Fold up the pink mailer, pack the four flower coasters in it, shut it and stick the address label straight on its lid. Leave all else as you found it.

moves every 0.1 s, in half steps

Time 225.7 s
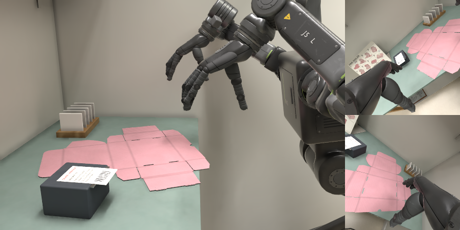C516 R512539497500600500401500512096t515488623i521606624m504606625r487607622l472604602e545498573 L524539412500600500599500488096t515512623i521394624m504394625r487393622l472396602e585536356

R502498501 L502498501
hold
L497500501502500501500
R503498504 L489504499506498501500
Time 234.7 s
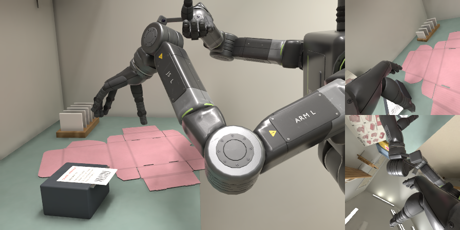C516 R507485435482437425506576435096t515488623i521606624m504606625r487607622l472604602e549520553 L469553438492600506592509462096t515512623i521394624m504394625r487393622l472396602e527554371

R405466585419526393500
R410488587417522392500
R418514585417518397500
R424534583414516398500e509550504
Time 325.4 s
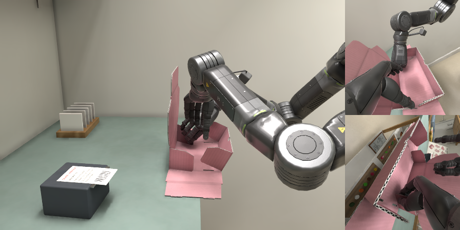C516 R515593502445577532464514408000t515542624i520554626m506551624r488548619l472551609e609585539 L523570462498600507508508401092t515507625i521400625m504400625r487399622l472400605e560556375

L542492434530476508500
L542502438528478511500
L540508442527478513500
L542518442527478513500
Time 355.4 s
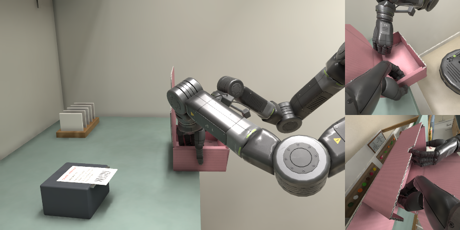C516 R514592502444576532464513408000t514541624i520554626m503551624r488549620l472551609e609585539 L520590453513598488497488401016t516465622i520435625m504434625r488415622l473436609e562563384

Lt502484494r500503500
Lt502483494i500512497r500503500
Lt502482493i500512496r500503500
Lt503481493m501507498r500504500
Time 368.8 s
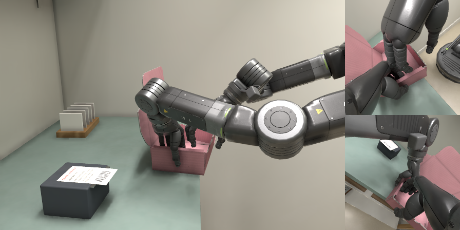C516 R523577451491600502400491503052t515513624i521581626m504581625r487581621l473583609e574552522 L504591451511598485477488403010t516465623i521440625m504439625r488439621l472440609e555549397

R502474501 L504516500500500500500
R502488501i500499499 Lr500501500
Lr500502499
hold
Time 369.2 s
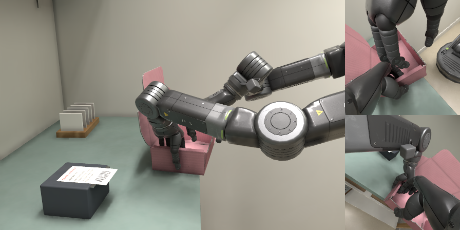C516 R523573451492600502400492503052t515513624i521580625m504581625r487581621l473583609e573550522 L504593451511598485477488403010t517465623i521440624m505439625r487439622l472441609e556550397

Lt501487496i500504499m500502499
Lt503475489i499511496m500506497r500503499
Lt505462479i499519492m500510496r501505498
Lt504465480m500510496
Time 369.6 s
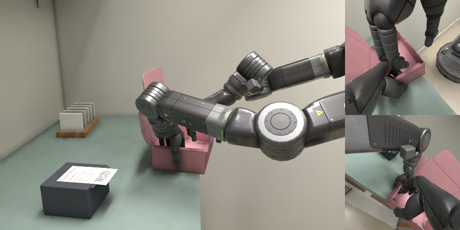C516 R523573451492600502400492503052t515513624i521580625m504581625r487581621l473583609e573550522 L504593451511598485477488403003t517459622i520441624m504440624r488441621l472441609e556550397

Lt504468482i500520492m500510496r501505498
Li500520491m500511495l500501500
hold
Lt503467481m501510496r500504499
hold
L501498498
hold
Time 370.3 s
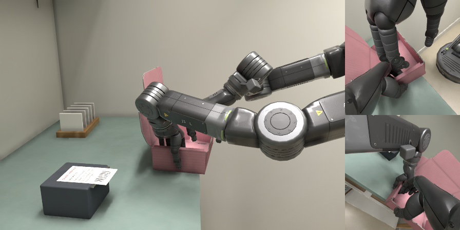C516 R523573451492600502400492503052t515513624i521580625m504581625r487581621l473583609e573550522 L504593451511598485477488403003t518460622i522441624m505441624r488441621l472442609e556550397

hold
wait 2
L505498498
hold
hold
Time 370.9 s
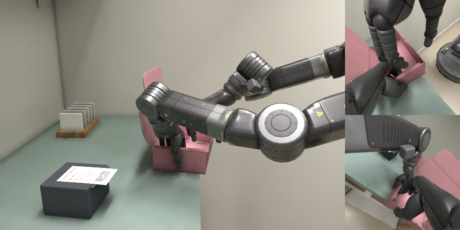C516 R523573451492600502400492503052t515513624i521580625m504581625r487581621l473583609e573550522 L504593451511598485477488403003t518460622i522441624m505441624r488441621l472442609e556550396

hold
R502508496 Lt502470484i498519492m500509496
R501520494 Lt501475487i498516493m500508496
R500522496 Lt500478490i497514495m500507497r500503499
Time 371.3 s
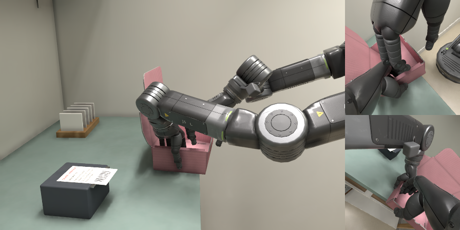C516 R523576450492600502400492503052t515513624i521580625m504581625r487581621l473583609e574552521 L505593451511598485477488403004t518460622i523441624m505441624r488441621l472442609e556550396

R502518501 Lt499481491i497513495m500506497
R503516504 L503498499t499482493i498511496m500505498
R503516504 Lt500484493
R503516504 Li499510496r501502499
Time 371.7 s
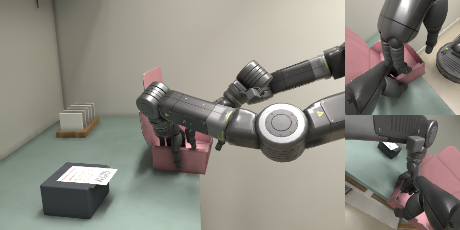C516 R523578450490600502401490503052t515513624i521580625m504581625r487581621l473583609e574553522 L505593451511598485477488403004t517460623i520441625m505441624r487441621l472442609e556550396

R504520506 Lt500485494m500505498
R504520506
R502520505501502494500i500500501 Lt500486494i500509497r500501500
R502520505e499500502 Lt500485494i501510497m500506498l500501500
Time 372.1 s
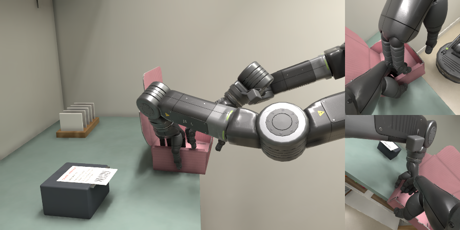C516 R523578450489599501401489503052t515513624i521580625m504581625r487581621l473583609e575554522 L505593451511598485477488403004t516460623i520441625m505441624r488441621l472442609e556550397

hold
hold
Ri500501502
R504516506 Lt500481492i499512495m500507497r500503499
R503490504 Lt502471485i499518492m500509495r500504499
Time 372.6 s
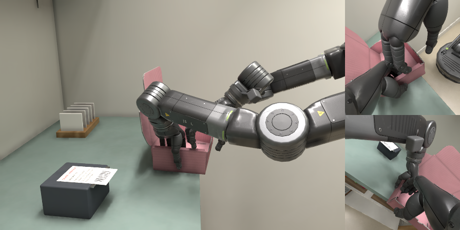C516 R523578450489599501401489503052t515513624i521580626m504581625r487581621l473583609e574553523 L505593451511598485477488403004t516461623i521441625m504441625r488441621l472443609e556550397

R501462503502500492500t500498500i500504501m500502500r500502500l500502500 Lt503470484i499519492m500510495
R493440505496494494500t500492500i499509499m500508500r500508500l500505501 Lt503469483
R489434513490488493500t500486500i500513499m500513500r500513500l500508499 Lt502469484r500504499
R484442523482482491500t500483500i500516499m500517500r501515500l500510497
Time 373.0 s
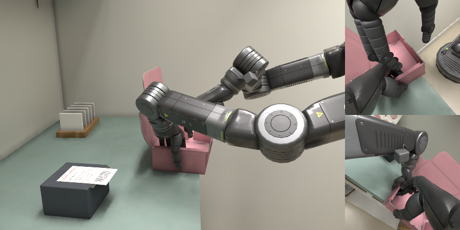C516 R522568452494600498400494499066t515507625i521589626m504588626r487588622l472589609e573549524 L504593451511598485477488403003t517460623i523442625m504442624r488442621l472443609e556551396

R478448531478476489500t500487500m500513500r500512500l500509496
R473450540476474490500r500508500l500508497
R472450544474474494500l499507497
R470450552473474500500l499506497e522494551
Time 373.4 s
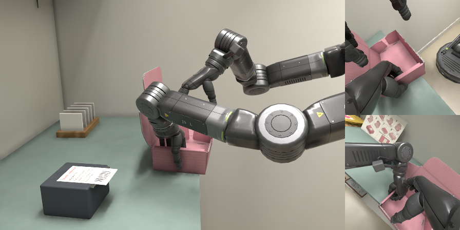C516 R516557459503598480402499480091t515494624i521600626m504600626r487601622l473596607e575547533 L505593450511598485477488403003t517460623i523442625m504442624r487442622l472443609e556551396

R471452559473476505500
R475458570472478511500
R477470578472480515500
R485488589472484520500
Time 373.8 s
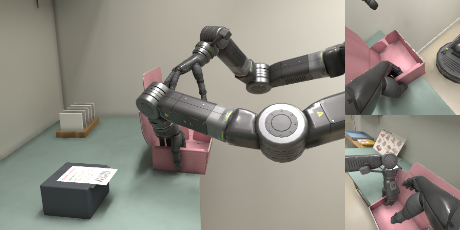C516 R510549473502592462407487465092t515493624i521600626m504600626r487601622l473597606e582548545 L505593451511598485477488403003t517460623i523442625m504442624r487442622l472443609e556550396

R498506590472488524500
R511526586475492528500
R520536577480496528500
R516526548489500517500
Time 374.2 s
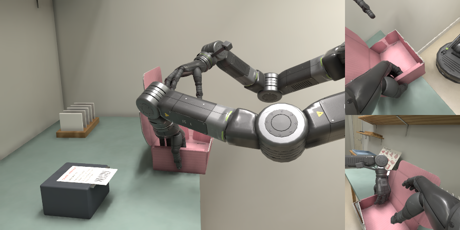C516 R510552489490584446414466463092t515493624i521600626m504600626r487601622l473597606e598560556 L505593451511598485477488403003t517460623i523442625m504442624r487442622l472443609e556550396

R506508514497500505500
Li497519491r501505498
hold
hold
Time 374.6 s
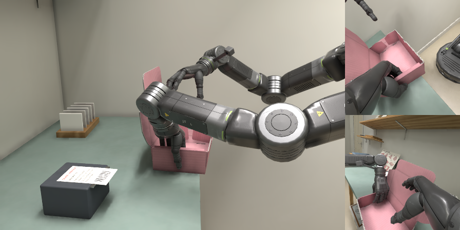C516 R511554493485581444416460464092t515493624i521600626m504600626r487601622l473597606e601562557 L505593451511598485477488403003t516460623i520442625m503442624r488442621l472443609e556550396

hold
R502498496
R503498495
R503498495
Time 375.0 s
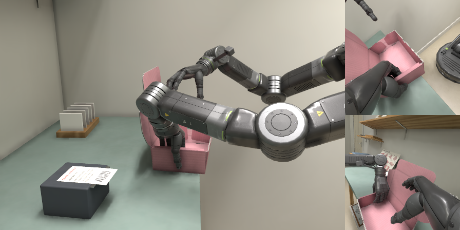C516 R511554493486581444416460464092t515493624i521600626m504600626r487601622l473597606e600562557 L505593451511598485477488403003t516460623i519442624m503442624r488443621l472443609e556550396

hold
hold
R520524528493502514500 Li501519492r501504499
R540550555488504530500
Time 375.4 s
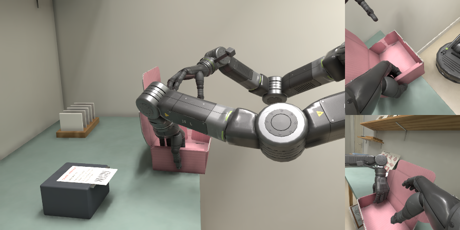C516 R512556495482580442417456465092t515494624i521600626m504600626r487601622l473597606e604564558 L505593451511598485477488403003t516460623i519442624m503442624r488443621l472443609e556550396

R553562564488508534500
R559566562490510535500
R564566556495514533500
R569568550498518530500
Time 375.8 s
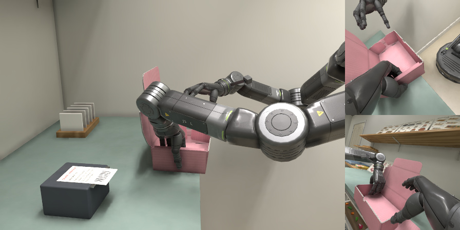C516 R522568507461569439428436474092t515494624i521600626m504600626r487601622l473597606e631576562 L505593451511598485477488403003t516460623i520442625m503442624r488443622l472443609e556550396

R576568544505522527500
R578568541510526521500
R577560533515528514500
R575556528519530507500
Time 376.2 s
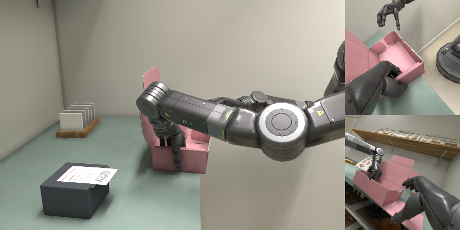C516 R539584519437562454437424483092t515494624i521600626m504600626r487601622l473597606e659584555 L505593451511598485477488403003t516460623i520441625m503442624r488443622l472443609e556550397

R568546520520528501500
R561536512521526494500e579494472
R555530505522526491500e570530421
R551528505521526488500e556548385 Lt501469484r500504499
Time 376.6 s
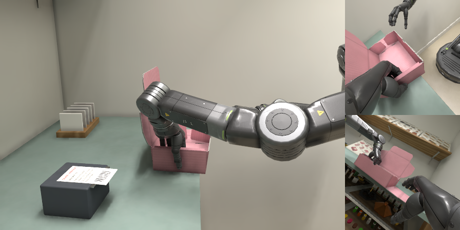C516 R552593523431569477432428485092t515494624i521600626m504600626r487601622l473597606e678585546 L505593451511598485477488403003t517460623i520441625m503442624r488443622l472443609e556550397

R534518503514518489500e533532414
R514508503e510512465
Re501504494
hold
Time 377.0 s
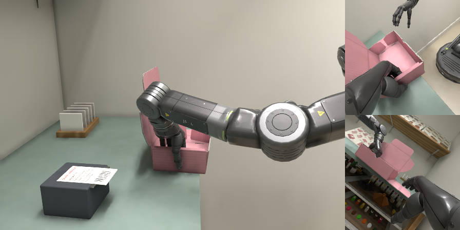C516 R557596524433574487428432486092t515494624i521600626m504600626r487601622l473597606e682589535 L505593451511598485477488403003t516460623i520441625m503442624r488443622l472443609e556550397

hold
hold
R499496497
hold
hold
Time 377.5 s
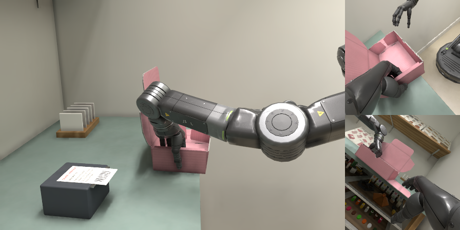C516 R557596524433574487428432486092t515494624i521600626m504600626r487601622l473597606e682590535 L505593451511598485477488403003t516460623i520441625m503442624r488443622l472443609e556550397

L499498497500504500500
L498498495500508500500t501466480i499522490m501511495r500505498
L498498495500510500500
L498498495500510500500t501465479
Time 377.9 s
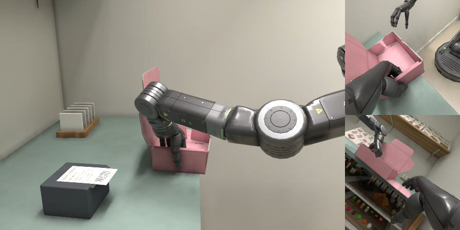C516 R557596524433574487428432486092t515494624i521600626m504600626r487601622l473597606e682590535 L504593450510598485472488405003t517460623i523442625m504442624r487444622l472443609e555549398

hold
hold
hold
hold
Re494516468 Li496523489
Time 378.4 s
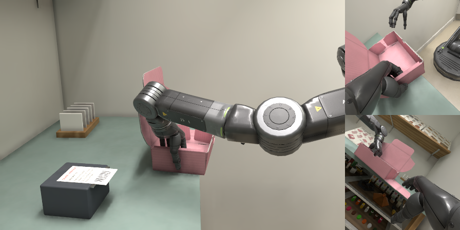C516 R557596524433574487428432486092t515494624i521600626m504600626r487601622l473597606e682590535 L504593450510598485470488405003t517460623i524442625m504442624r487444622l472443609e555548399

Re489528441
Re484530437
Re480528437
Re483520449 Li501522490
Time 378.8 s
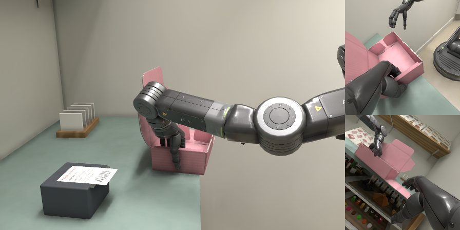C516 R557596524433574487428432486092t515494624i521600626m504600626r487601622l473597606e679596522 L504593450510598485470488405003t515460623i518441625m503442624r487443622l472443609e555548399

hold
hold
hold
R497522505498496508500e518482540
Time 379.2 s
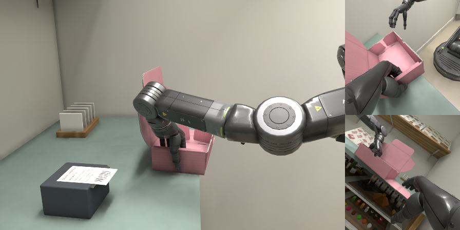C516 R557596524433574487428432486092t515494624i521600626m504600626r487601622l473597606e678597519 L504593450510598485470488405003t516460623i522441625m504442624r487444622l472443609e555548399

R495550515497492514500e523476558
R497566525497492516500e505494518
R490574529496492518500e472524462
R480578528496490522500e443536448
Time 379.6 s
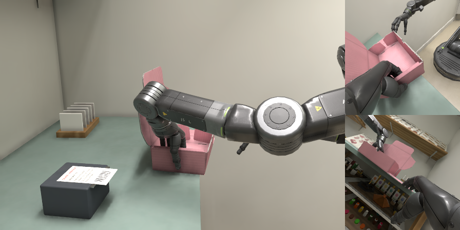C516 R555609529426565481437424484092t515494624i521600626m504600626r487601622l473597606e678596522 L504593450510598485470488405003t516460623i522441625m504442624r487444622l472443609e555548399

R462560524497494521500e433526483
R443534521498498513500e430516510
R434516521e430512519
R435500515500500500500t500501500i500499500m500499500r500498500l499501500e436508522
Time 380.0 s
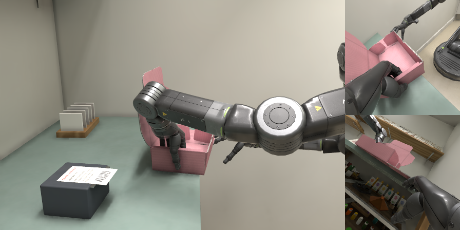C516 R543618534421556477446417484092t515494624i521600626m504600626r487601622l473597606e662601521 L504593450510598485470488405003t516460623i522441625m504442624r487444622l472443609e555548399

R456466507500498500500t500502500m500500499r500496500e468498533
R482428500500494500500t500513502i500494501m500497500r500494500l500499500 Li498523489
R495408497501486498500t501525502i499488502m500494500l500498501
R494402495502480496500t501534500i499482502m500491501r500496500
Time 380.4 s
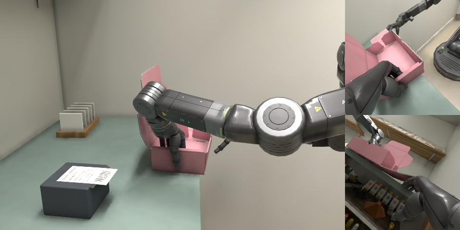C516 R537606535423557472446418481076t515505626i521594627m504597626r487596622l472596606e659599531 L504593450510598485470488405003t516460623i520441625m504442624r487444622l472443609e555548399

R491404487504480493500t502529498i500484501m500491500l500498501
R490406475506484487500t501523495i500487499m500492500r500496500l500497501e492444603
R492410462508490484500t499482499i501503498m500494499r500492500l500493502
R493414454510494480500m500495499l500494502
